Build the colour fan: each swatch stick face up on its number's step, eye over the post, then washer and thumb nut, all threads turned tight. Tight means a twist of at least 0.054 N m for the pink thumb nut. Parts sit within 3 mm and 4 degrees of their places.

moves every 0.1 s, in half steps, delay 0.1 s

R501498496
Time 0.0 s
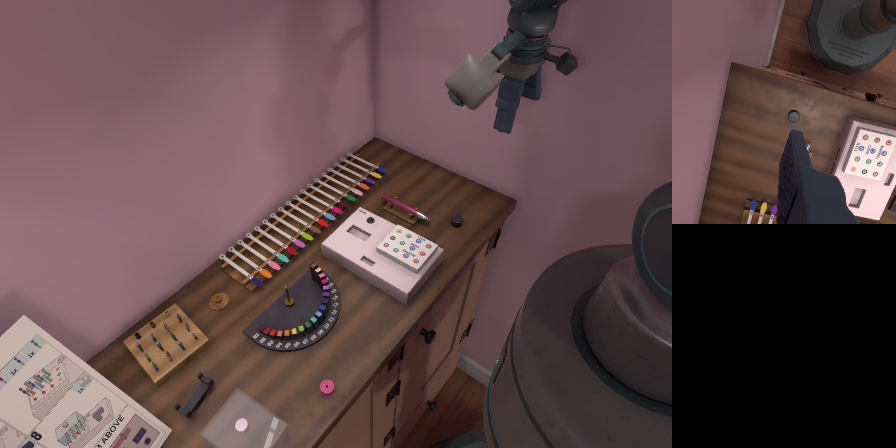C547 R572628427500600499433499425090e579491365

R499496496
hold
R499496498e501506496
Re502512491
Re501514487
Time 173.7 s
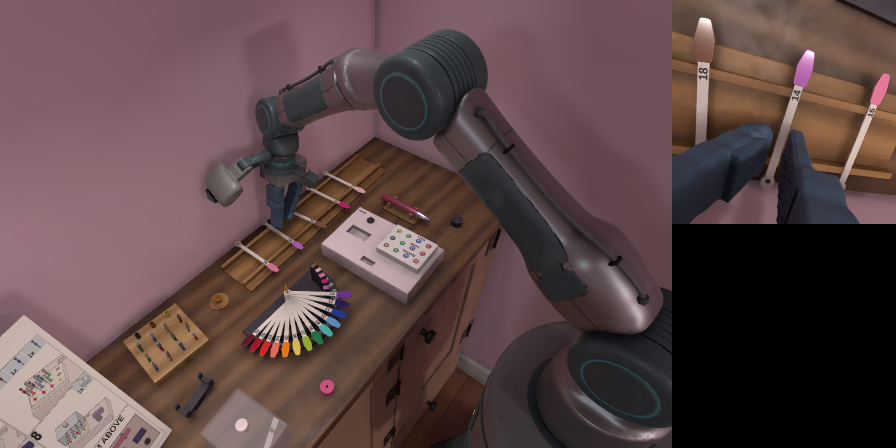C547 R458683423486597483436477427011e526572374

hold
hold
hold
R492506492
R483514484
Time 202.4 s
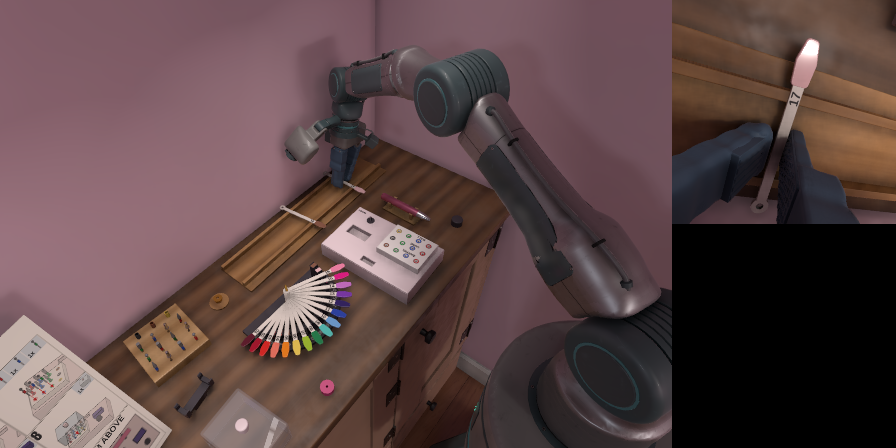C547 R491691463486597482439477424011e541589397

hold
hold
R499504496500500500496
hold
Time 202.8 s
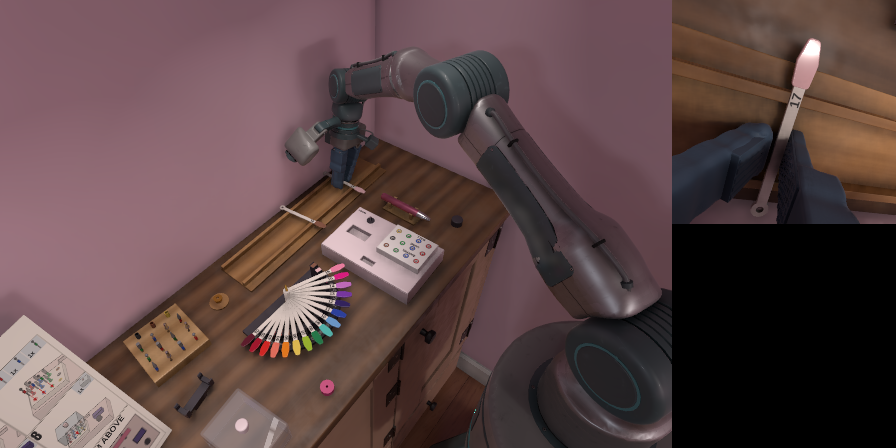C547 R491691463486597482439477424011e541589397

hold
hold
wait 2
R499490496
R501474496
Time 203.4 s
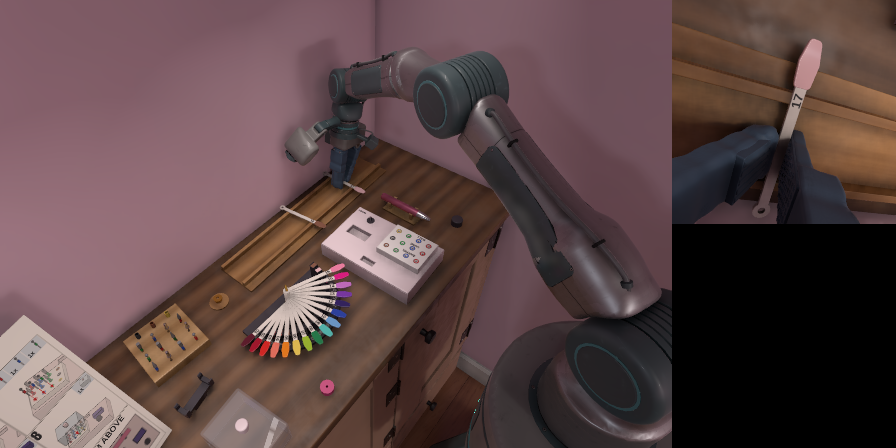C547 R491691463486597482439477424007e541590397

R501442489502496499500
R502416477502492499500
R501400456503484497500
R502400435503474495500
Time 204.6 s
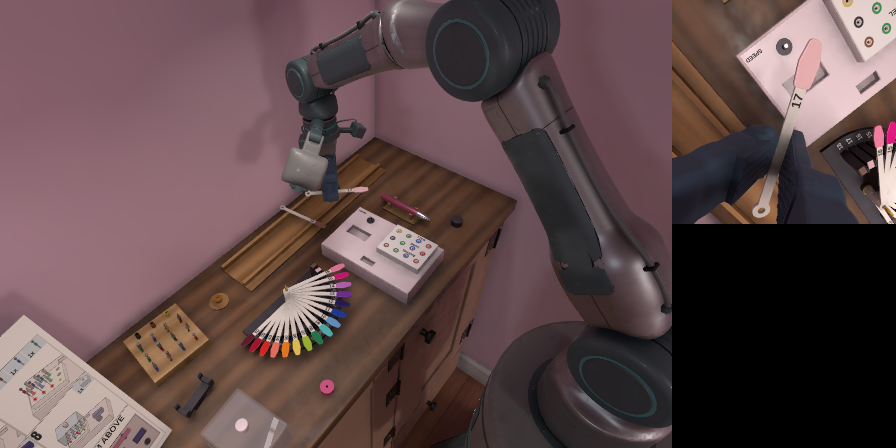C547 R488663418509598483501482402007e539555366

R471498375489442490500
R472500385487448491500
R475512403488458493500
R476524424488466495500
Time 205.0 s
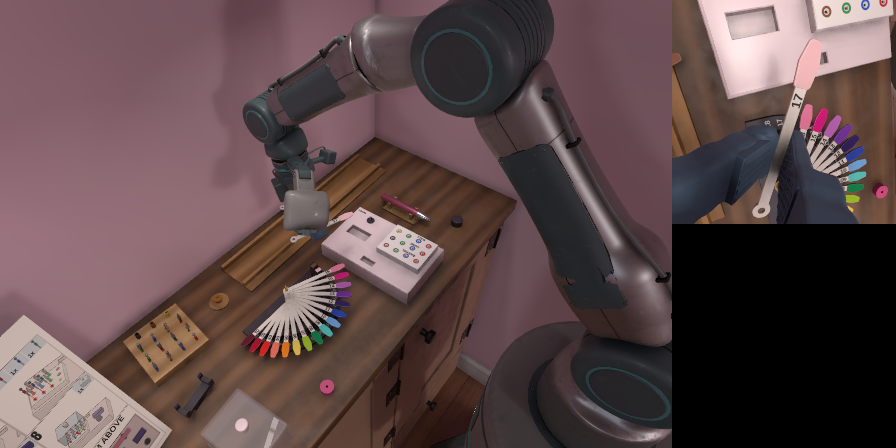C547 R482663390524595483542474413007e531551352

R484536448491476496500
R490542470493486498500
R498536484
R500522494
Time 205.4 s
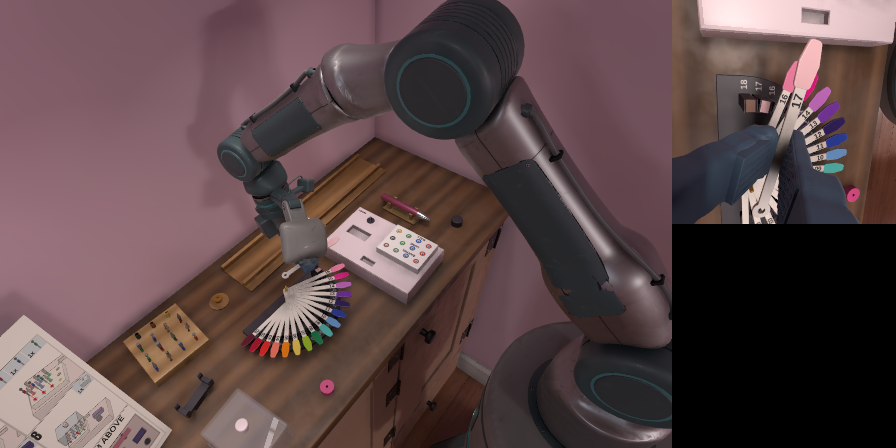C547 R479670381529594482553468422007e526554351

R502508499
hold
hold
hold
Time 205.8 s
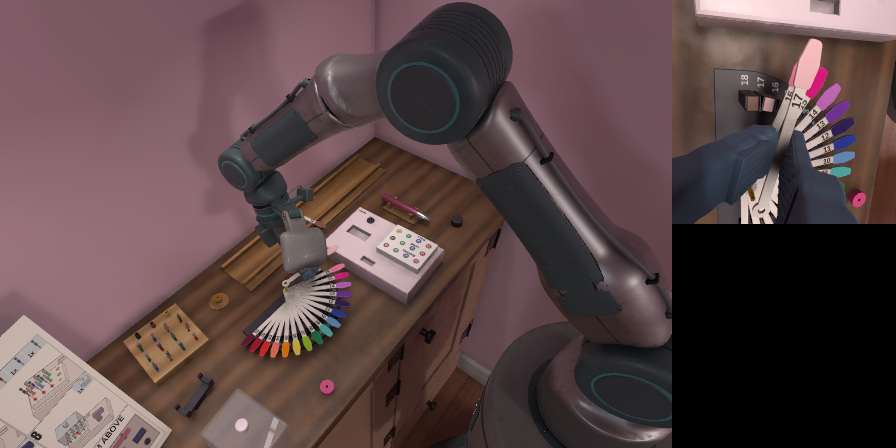C547 R478674380529594481554468422007e525556351

R502500499
R501502502502498501500
R497506505504498501500
R499508504
R501508502
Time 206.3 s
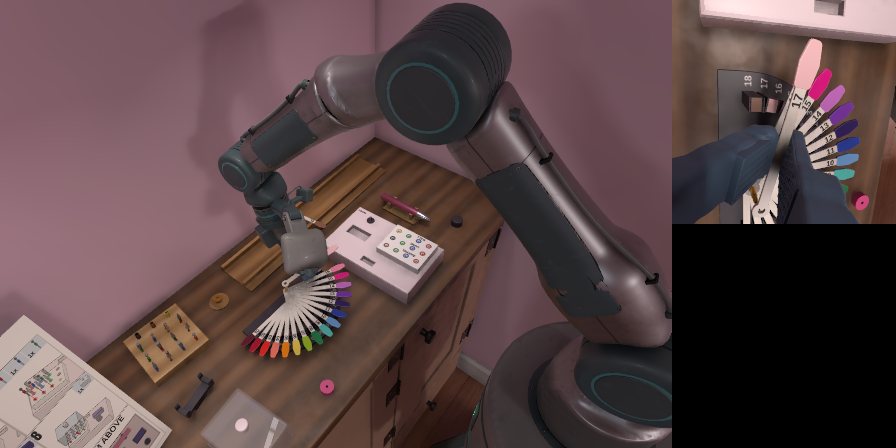C547 R478674381529594483554469422007e524556351

R502508501501500502500
R502508499
R504506499
R502504499
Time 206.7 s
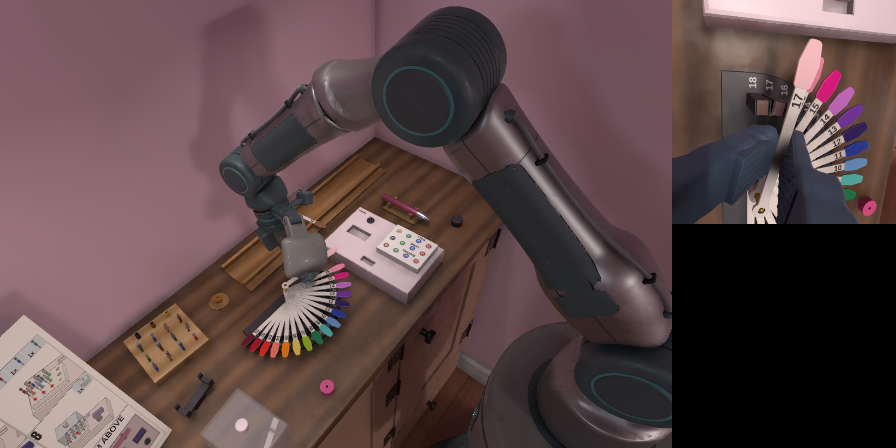C547 R478677381528594483555470422007e523557352

R502502499
hold
hold
R504498499499500498500
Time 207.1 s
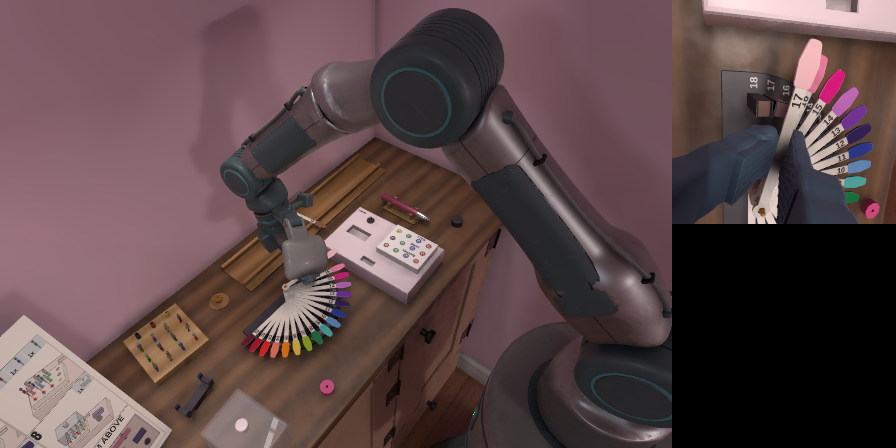C547 R478678381528594484555470422007e523557352

R504498499497500497500
R502498499492500494500
R501498498490502492500
R502498499493502496500
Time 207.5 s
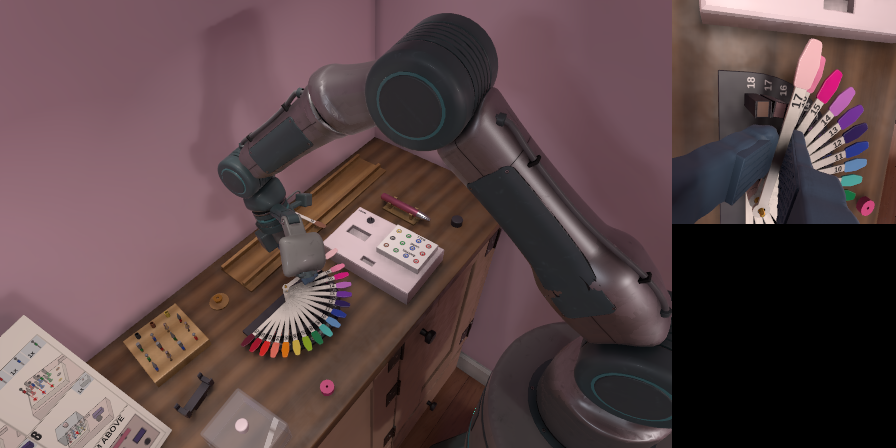C547 R478678381532593480553465423007e522559353

R504498499498500499504
R504498499500500500500
hold
hold
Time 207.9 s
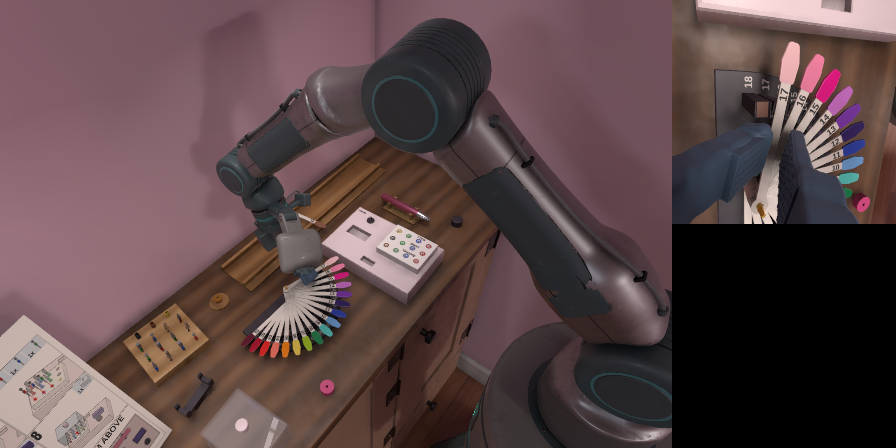C547 R478678381533592478552463423011e521561354

hold
hold
R502484499
R502470499
R502450506502504501500
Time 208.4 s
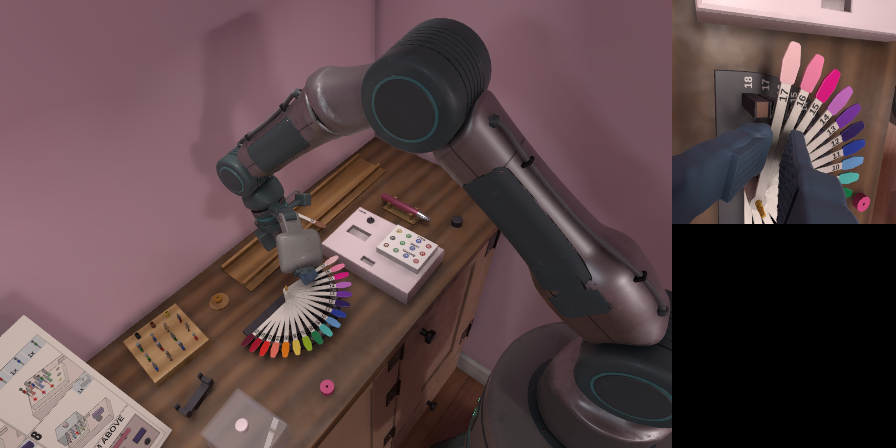C547 R478677381533592478552463423011e521560354

R503440518503510503500
R503448536507522504500
R503468557512536505500
R500488581514550507500
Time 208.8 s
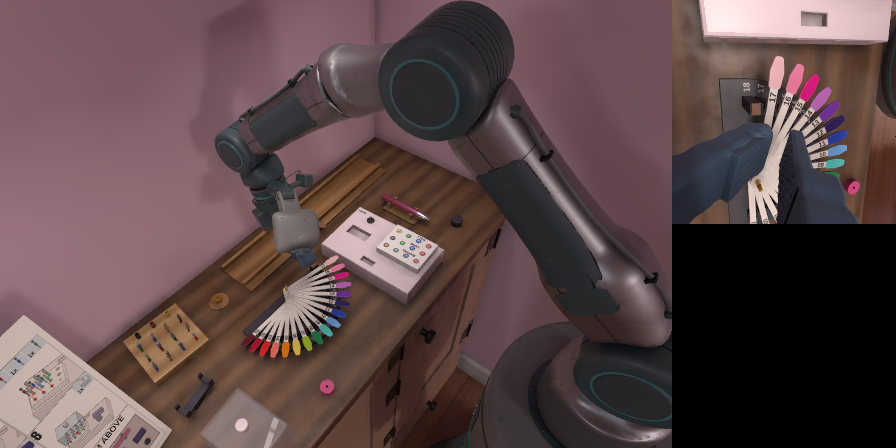C547 R478667385529593478547466418011e526556353

R497496600515562511500
R491500616514574513500
R485502624512580515500
R480512621510578514500
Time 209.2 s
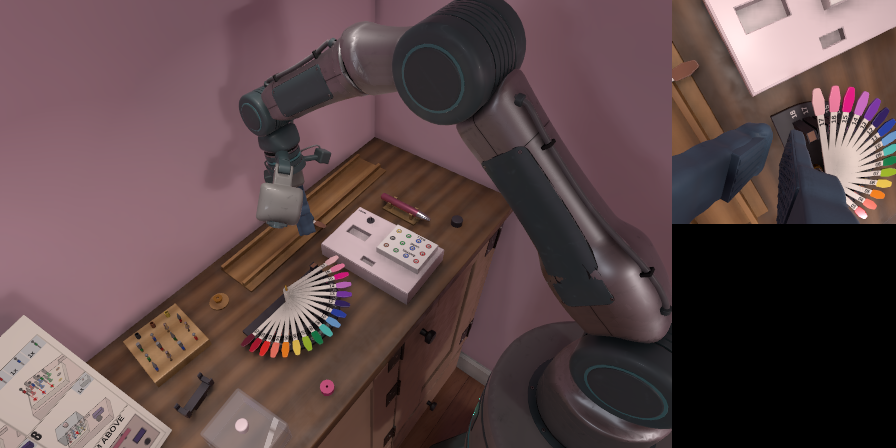C547 R477666404514597478509477403011e530558362

R476526612505572513500
R474544591503562512500
R478556572501550510500
R484558548502534508500
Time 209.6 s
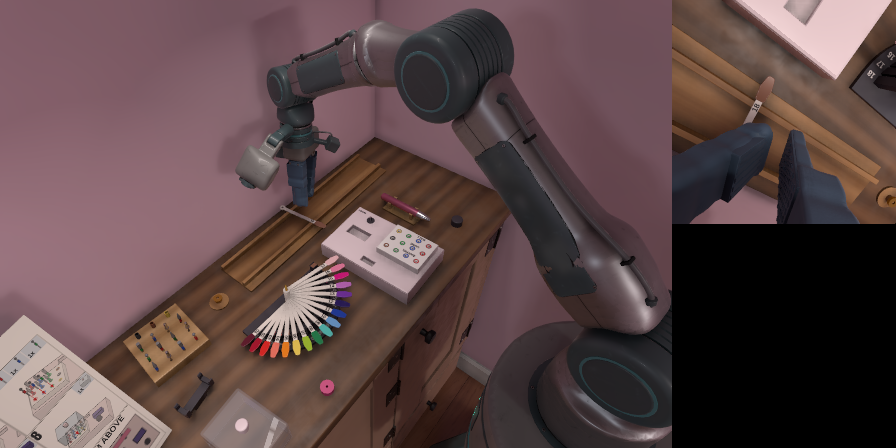C547 R472671428495598479461479410011e532567375

R491552527502520506500
R494538510
R498522501
R499508496502500501500
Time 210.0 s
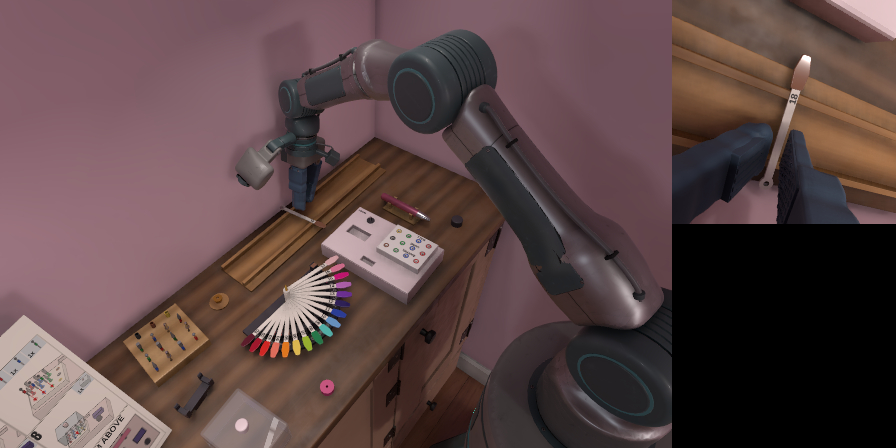C547 R470682435489597480446477419011e530575381

hold
hold
R501498498
hold
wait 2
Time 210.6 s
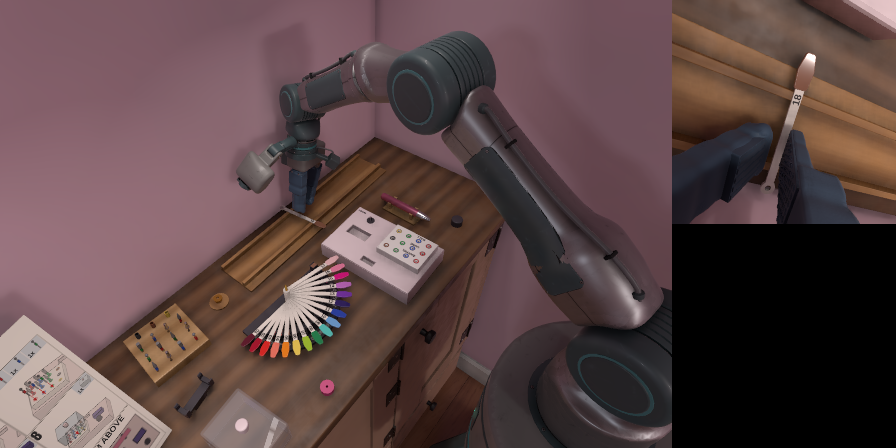C547 R469684435488598481447478418011e530576381

R501498496
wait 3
R512502489
R522508482
R527510478
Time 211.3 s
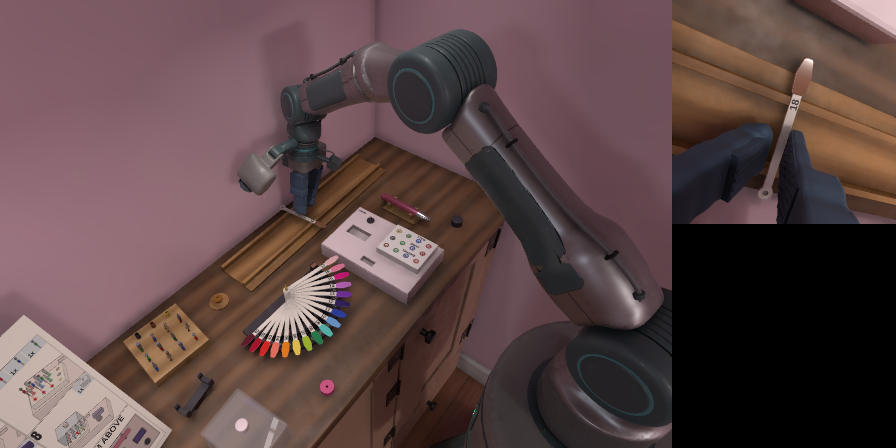C547 R471685434488598481447478418011e531575381

R526510481
R517512485
R507512494
R501508498
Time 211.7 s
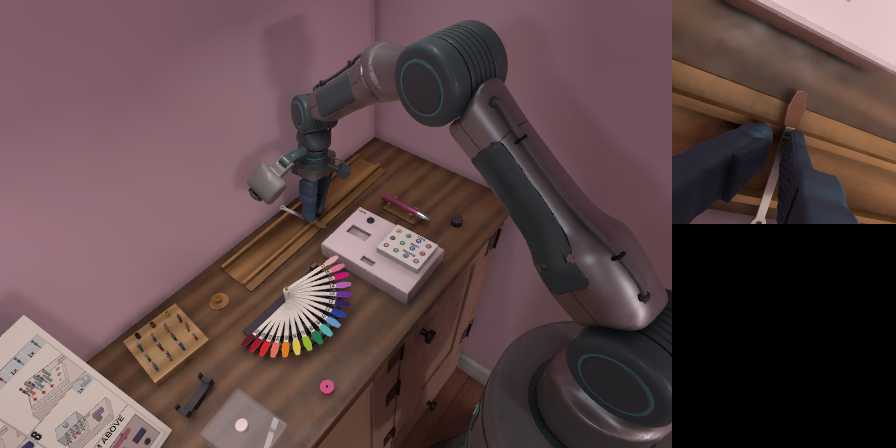C547 R475687431488598481447478418011e532572380

R501502498500502500500
R501502496500508500500
R500502492500516500500
R499502490500518500500
